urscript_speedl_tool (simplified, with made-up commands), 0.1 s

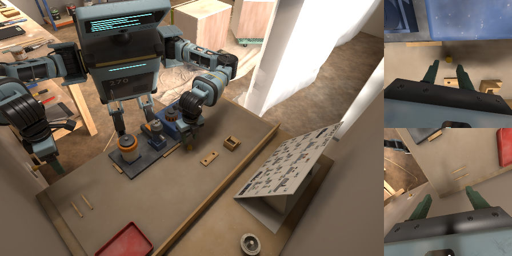R -399 601 393, 0 100 -1, 56 0 -83, 83. L 24 747 616, 1 100 -1, 85 0 53, 43. Base. Camera 835, 4 74 67, 100 -5 0

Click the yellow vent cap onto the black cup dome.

right: speedl(in_tool([0.000, 0.000, 0.000, 0.00, 0.00, 0.00]), a=5)
right: rq_move(62)
left: speedl(in_tool([-0.002, 0.016, 0.039, 0.00, 0.01, -0.02]), a=5)
left: rq_move(155)
set_base([0.000, 0.000, 0.00])
